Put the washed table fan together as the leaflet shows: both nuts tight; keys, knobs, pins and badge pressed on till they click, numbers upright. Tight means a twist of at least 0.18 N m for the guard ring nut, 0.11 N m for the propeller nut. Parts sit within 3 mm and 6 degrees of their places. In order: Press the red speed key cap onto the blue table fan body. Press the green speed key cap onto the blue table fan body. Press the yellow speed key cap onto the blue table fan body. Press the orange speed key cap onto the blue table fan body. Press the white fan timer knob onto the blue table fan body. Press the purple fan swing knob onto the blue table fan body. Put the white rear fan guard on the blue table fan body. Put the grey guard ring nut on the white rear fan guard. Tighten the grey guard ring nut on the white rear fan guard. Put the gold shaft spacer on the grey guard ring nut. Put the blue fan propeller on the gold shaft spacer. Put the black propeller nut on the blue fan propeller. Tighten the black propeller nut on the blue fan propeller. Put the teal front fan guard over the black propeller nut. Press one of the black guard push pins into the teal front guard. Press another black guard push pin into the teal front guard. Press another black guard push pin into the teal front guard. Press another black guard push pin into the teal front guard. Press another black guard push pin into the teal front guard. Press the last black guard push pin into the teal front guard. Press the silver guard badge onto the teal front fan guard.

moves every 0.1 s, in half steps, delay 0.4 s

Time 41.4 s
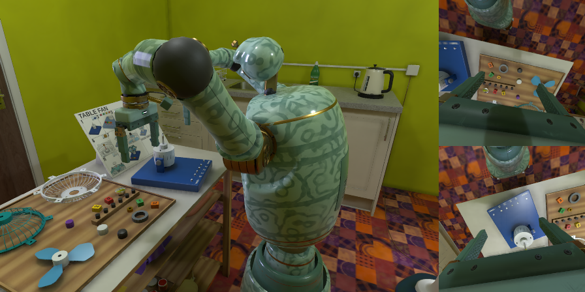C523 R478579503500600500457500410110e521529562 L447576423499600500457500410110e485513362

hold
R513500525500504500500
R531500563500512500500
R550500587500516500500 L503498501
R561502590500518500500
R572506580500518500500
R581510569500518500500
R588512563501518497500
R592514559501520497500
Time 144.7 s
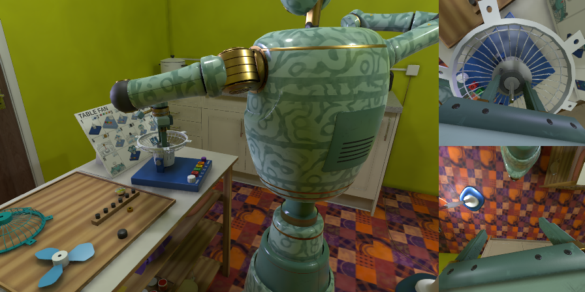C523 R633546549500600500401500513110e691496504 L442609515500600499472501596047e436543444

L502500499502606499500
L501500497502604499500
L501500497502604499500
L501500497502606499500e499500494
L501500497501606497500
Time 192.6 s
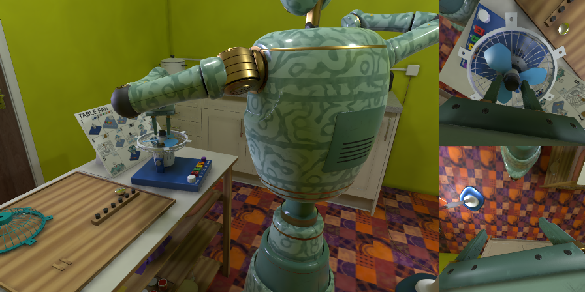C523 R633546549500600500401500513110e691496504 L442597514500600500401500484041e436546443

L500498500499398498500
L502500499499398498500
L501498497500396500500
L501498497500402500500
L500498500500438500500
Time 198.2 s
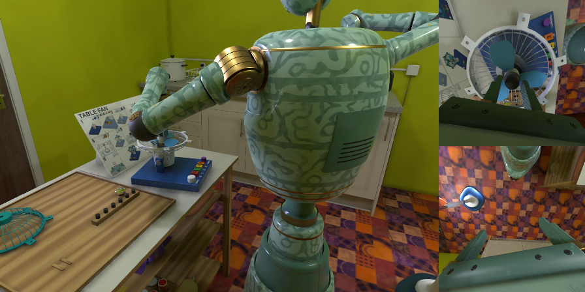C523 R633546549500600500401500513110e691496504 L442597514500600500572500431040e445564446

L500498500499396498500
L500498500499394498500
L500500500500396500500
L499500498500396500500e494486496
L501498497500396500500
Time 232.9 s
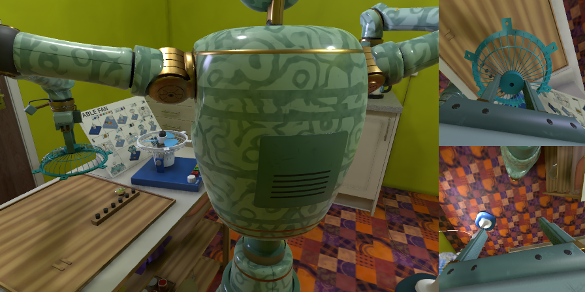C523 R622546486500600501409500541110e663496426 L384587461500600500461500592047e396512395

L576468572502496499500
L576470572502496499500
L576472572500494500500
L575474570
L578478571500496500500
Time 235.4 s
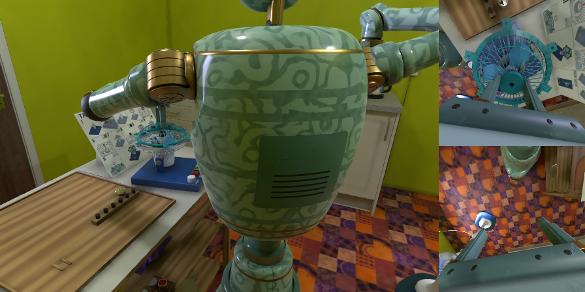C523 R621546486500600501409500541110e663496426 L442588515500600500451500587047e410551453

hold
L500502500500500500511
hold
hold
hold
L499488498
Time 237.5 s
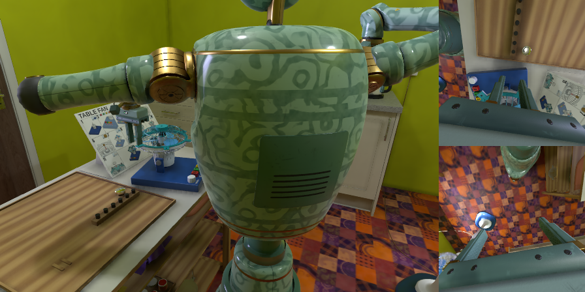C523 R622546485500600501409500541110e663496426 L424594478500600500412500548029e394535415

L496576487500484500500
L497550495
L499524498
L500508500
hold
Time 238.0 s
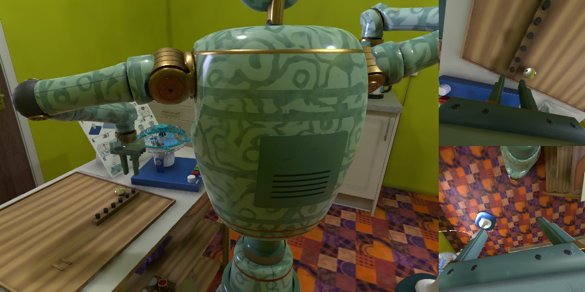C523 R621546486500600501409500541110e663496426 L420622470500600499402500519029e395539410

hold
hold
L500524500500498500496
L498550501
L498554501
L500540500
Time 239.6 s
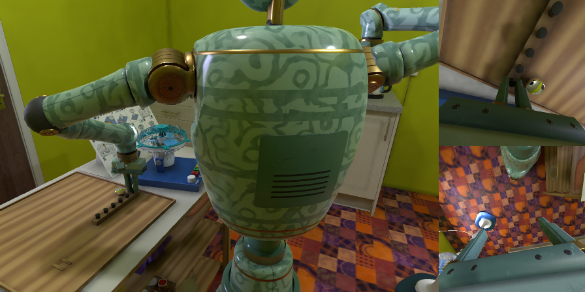C523 R622546486500600501409500541110e663496426 L420637470500600500402500518014e397547411

L499450498
L492424502498492501500
L482406504498482501500
L464400509500466500500
L451404513499452498500
L444406517497444499500
L444408521497442499500
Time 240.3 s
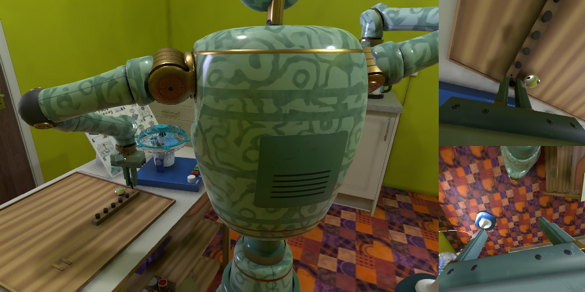C523 R622546486500600501409500541110e663496426 L419627470500600500401500516014e395541410

L453414537500436500500
L466422557500430500500
L488440580498432501500
L508458597498434501500
L524474606499438503500
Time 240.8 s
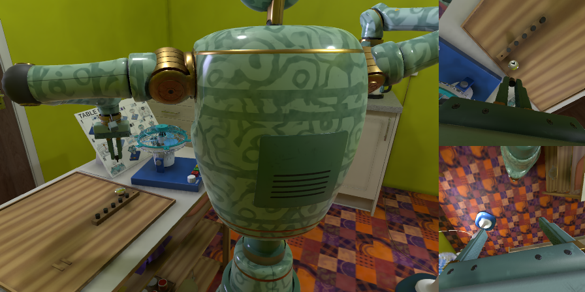C523 R622546486500600501409500541110e663496426 L406599475500600500405500468014e393527407

L532484609501442502500
L536488607501444502500
L536490603501446502500
L531504589501452502500
L526520570503462501500
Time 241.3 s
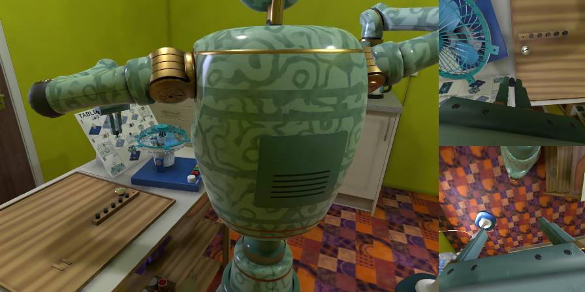C523 R621546486500600501409500541110e663496426 L406587498500600499440500420014e398542430

L516528541503478501500
L505524515
L501514502
hold
L502502499
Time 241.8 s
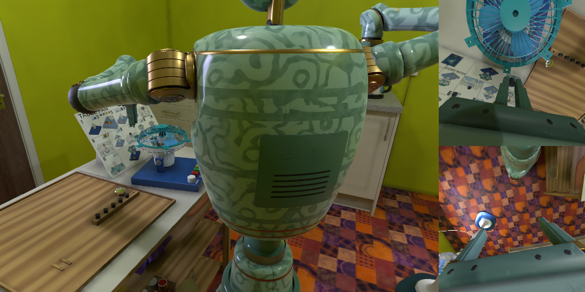C523 R622546486500600500409500541110e663496426 L414588520501600499478499403014e407545450

hold
hold
hold
hold
L499498498
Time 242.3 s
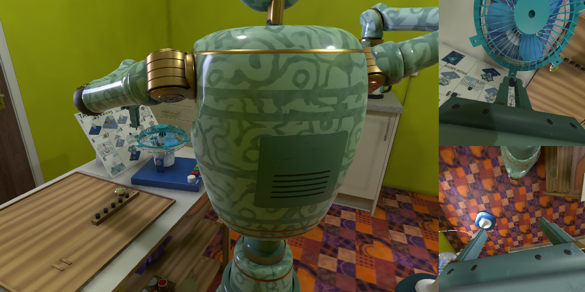C523 R622546486500600501409500541110e663496426 L414590521500600500479500402014e407546450

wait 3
L499510498
L499520498
L500526500
L500526500
L502522499
L502516499
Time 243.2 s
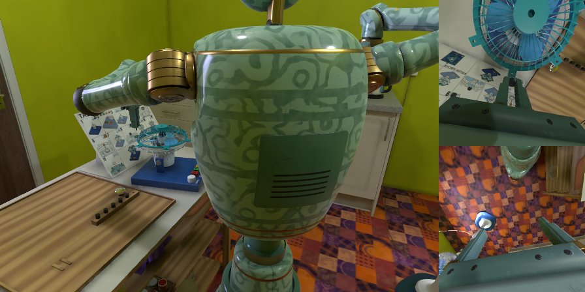C523 R622546486500600501409500541110e663496426 L414591521500600500479500402014e407547450

hold
hold
hold
L500510500
L500516500
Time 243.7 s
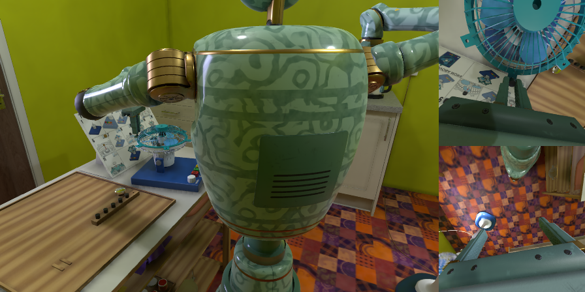C523 R622546486500600501409500541110e663496426 L414597521500600500479500402014e408549449

L500522500
L499524498
L499522498
hold
hold
L499506498
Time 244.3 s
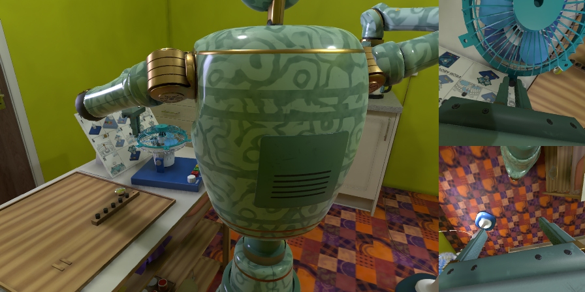C523 R622546485500600501409499541110e663496426 L414599521500600500479500402014e408551449

L499498498
L499496498
hold
L499494498
hold
L499496498
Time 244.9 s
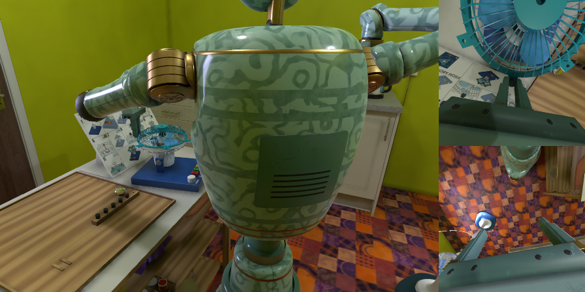C523 R621546486500600500409500541110e663496426 L414600521500600500479500402014e408550449

hold
L499498498
hold
hold
L499498498500500500512
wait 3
L502488499
L502468499
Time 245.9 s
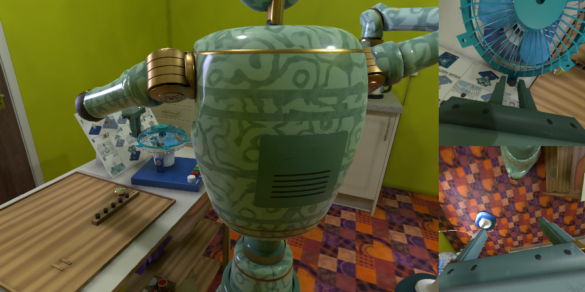C523 R621546486500600501409500541110e663496426 L414599521500600500479500402026e408550449

L497446490
L492432475500504500500
L484442450500508500500
L477468422498510501500
L474492403497512499500
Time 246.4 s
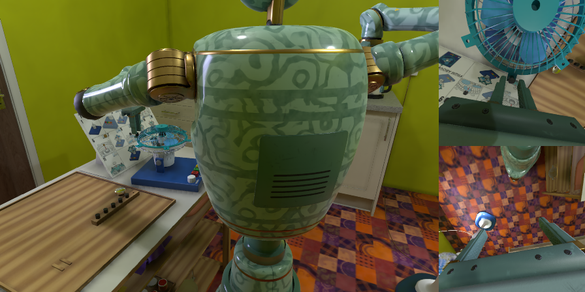C523 R622546486500600500409500541110e663496426 L414593520500600500479500402026e406547449

L475504396499514498500
L483518399499516498500
L495536404497516499500
L506552414497514499500
L515566423499514498500
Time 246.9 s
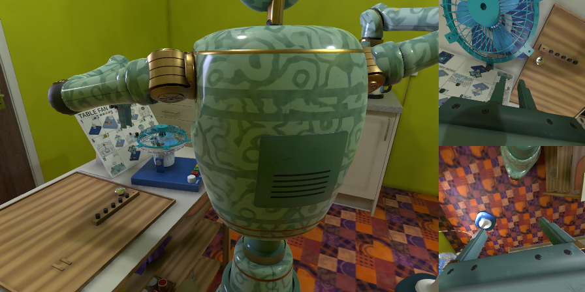C523 R621546486500600500409500541110e663496426 L409585503500600501471500404026e399541435

L521572429499514498500
L524576432500514500500
L526576436500512500500
L525574438499512498500
L521574445499512498500
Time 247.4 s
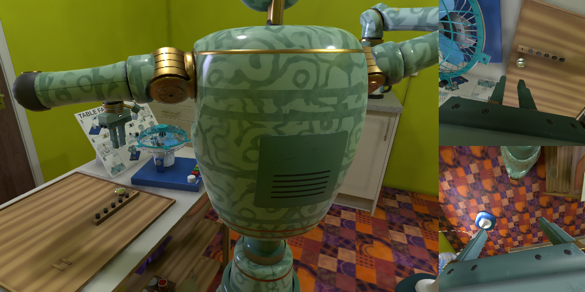C523 R622546486500600501409500541110e663496426 L410600479500600500457500410026e394531410

L517576458500508500500
L510562475500504500500
L504538491
L501516497
hold
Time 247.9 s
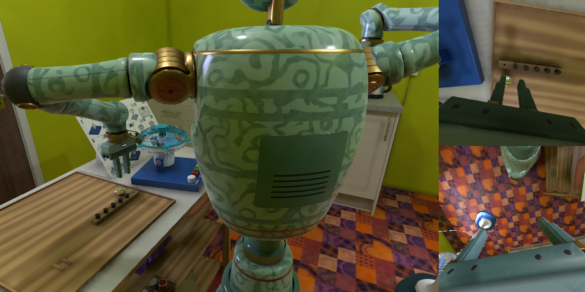C523 R622546485500600501409500541110e663496426 L416621464500600500448500415026e394530406

hold
hold
L500524500
L498546501
L498550501
L500540500502502499500
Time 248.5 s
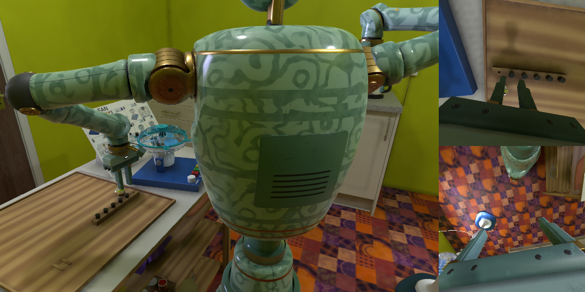C523 R622546486500600501409500541110e663496426 L416626462500600500447499415026e394533406

L502522499
L500506500
hold
L500500500500500500474
hold
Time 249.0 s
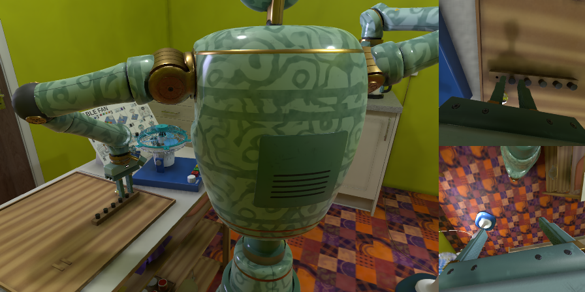C523 R621546486500600501409500541110e663496426 L416636463500600500447500415026e395539408

hold
hold
hold
hold
L500476500
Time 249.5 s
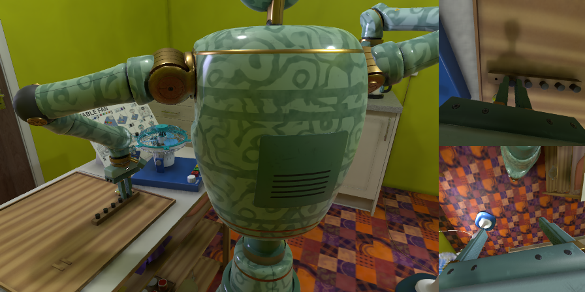C523 R622546486500600501409500541110e663496426 L416637463500600500447500415014e395540408

L500448500
L500422504500502500500
L502408508498504501500
L503400519498510501500
L505400529500516500500
L508402534500518500500
L506402535498520501500
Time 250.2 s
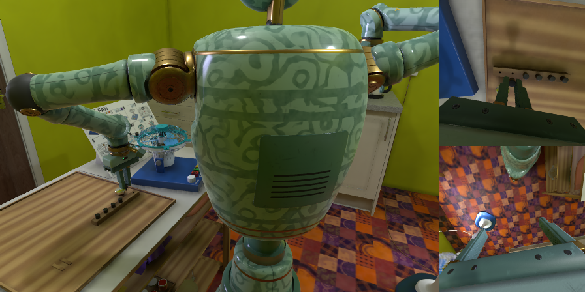C523 R622546485500600501409500541110e663496426 L416622464500600500445500416014e394531406

L505402538498520501500
L508404543499520498500
L512414555499520498500
L514426569500522500500
L516446586500522500500
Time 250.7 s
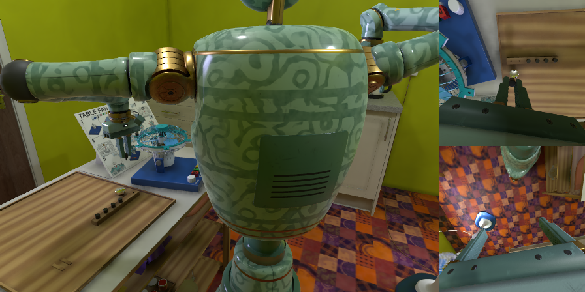C523 R622546486500600501409500541110e663496426 L418595472499600500433500426014e393526406

L520464597500522500500
L522482603501520502500
L523492605501520502500
L523496605501518502500
L524498606503518501500
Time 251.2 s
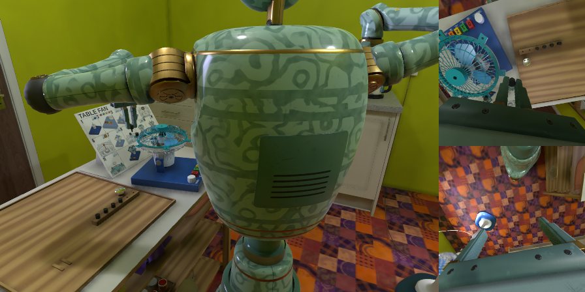C523 R621546486500600501409500541110e663496426 L422578491501600500420501440014e396539426

L524504606503520501500e560522597
L523510605503520501500e569524593
L522520603503518501500e579526586
L520532597503518501500
L519548578504516503500
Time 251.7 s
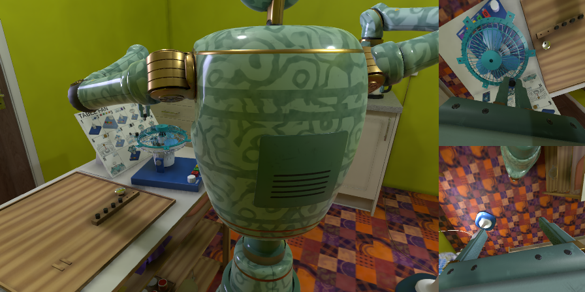C523 R622546486500600501409500541110e663496426 L428577519501600499411500455014e408544453

L513556554504510503500
L507546528
L503528510501502502500
L501514502
hold
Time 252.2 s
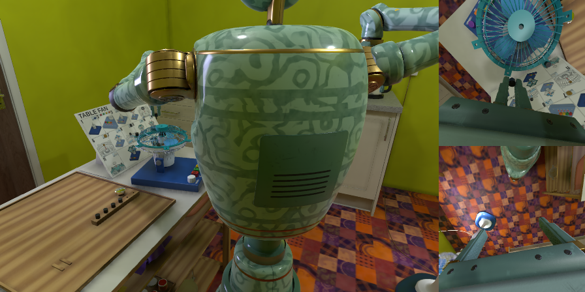C523 R622546486500600501409500541110e663496426 L433585540501600499405500468014e425549469

hold
hold
L503510496
L505520497
L504526498
L500526500
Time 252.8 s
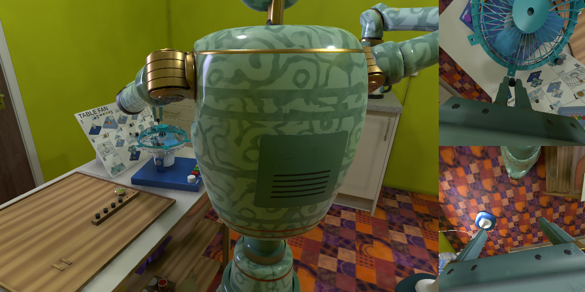C523 R622546486500600501409500541110e663496426 L433591542500600500405500469014e429552472

L500522500502500499500
L500516500
hold
hold
hold
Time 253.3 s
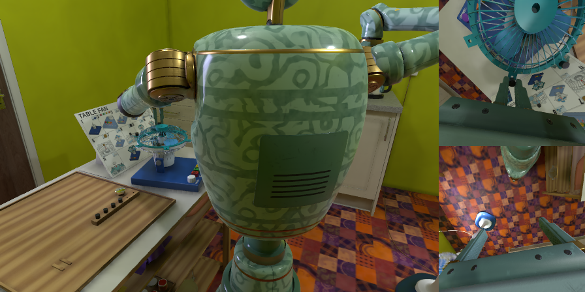C523 R622546486500600501409500541110e663496426 L434597542500600500405500469014e430555471

L499478498
L499458498
L499462498
L502482499
hold
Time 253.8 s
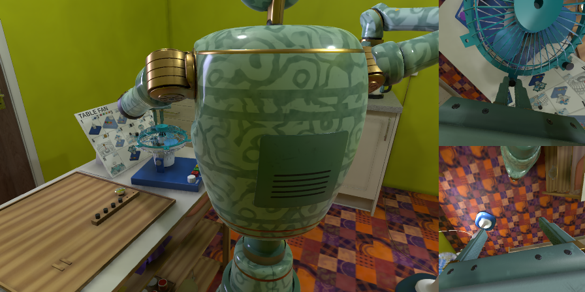C523 R622546486500600500409500541110e663496426 L434596542500600501405500469014e430555470

L500498500
hold
hold
L500510500
L498520501
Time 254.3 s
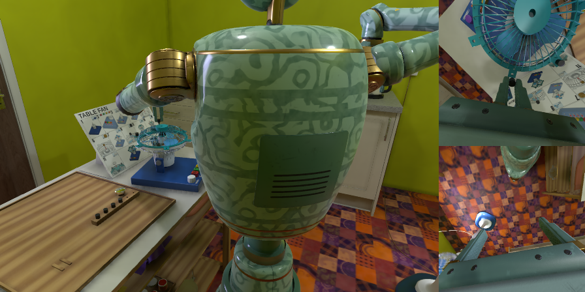C523 R622546486500600500409500541110e663496426 L434591542500600500405500469014e429552471

L498526501
L498528501
L500524500
L500514500
L499512498
hold
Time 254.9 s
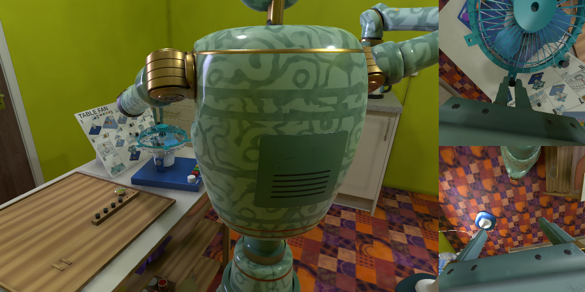C523 R622546486500600501409500541110e663496426 L433597542500600500405500469014e430555471

hold
hold
L497508499
L497516499
L497522499
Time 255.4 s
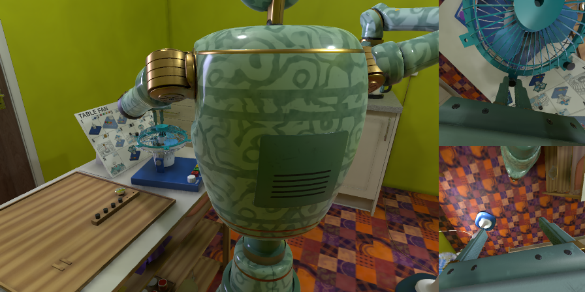C523 R622546486500600501409500541110e663496426 L433598542500600500405500469014e430555470

L497526499
L497522499
L497518499
hold
hold
L497506499
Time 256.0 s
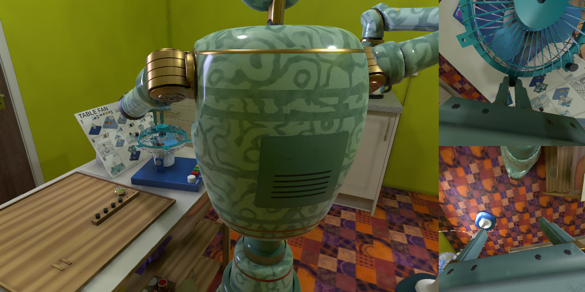C523 R622546485500600501409499541110e663496426 L433600542500600501405500469014e431556470

L497498499
L497494499
hold
hold
hold
hold
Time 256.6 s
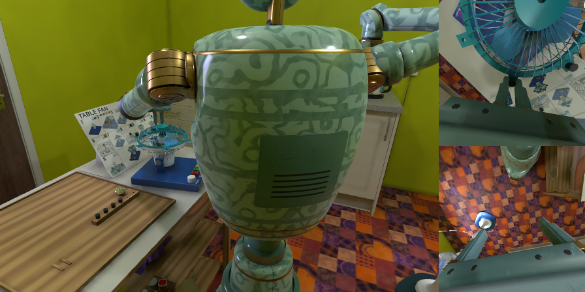C523 R622546486500600500409500541110e663496426 L434600542500600500405500469014e430556470

L497496499
hold
hold
L497496499500500500512
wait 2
L502500499
L502488499
L502468499
L497444490500502500503
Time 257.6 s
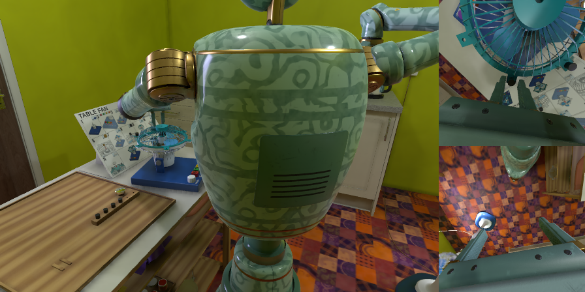C523 R621546486500600501409500541110e663496426 L433600542501600500405501469026e430556470

L494422474498508501500
L487420448498516501500
L479438419500524500500e421472441
L476466398499530498500
L476486389497532499500
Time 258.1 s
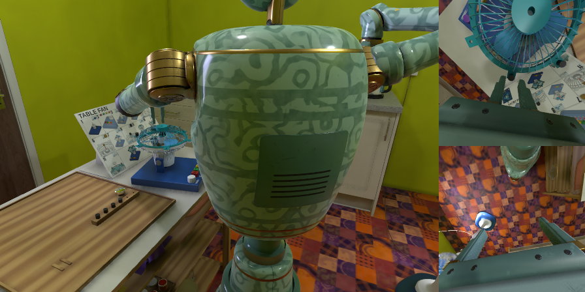C523 R622546486500600500409500541110e663496426 L433591541500600500404500470029e429553470

L476502389497532499500
L476514389497532499500e448506401
L475520387497532499500e455504397
L475522387496532497500e461498390
L474524390496530497500e467484389
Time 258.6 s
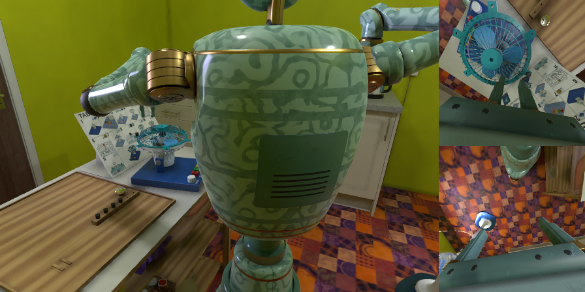C523 R621546486500600500409500541110e663496426 L427580515499600502400499497029e407548449

L474526390497530499500e471468380
L477534395497530499500e474434386
L481542409497530499500e477386404
L484550423497530499500e483340439
L486562431500530500500e500354473
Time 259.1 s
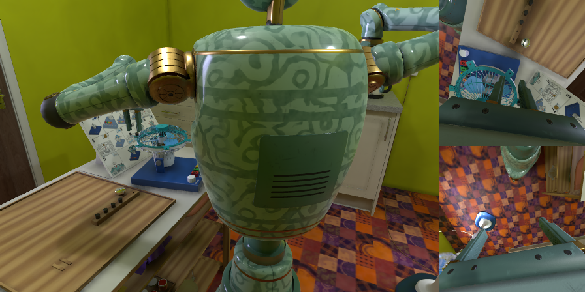C523 R621546486500600501409500541110e663496426 L421585489500600501402500522029e398548425

L487578433502532499500e506406486
L486588436502532499500e504464491
L487594442499530498500e500504500
L488594454500526500500
L495586467500518500500
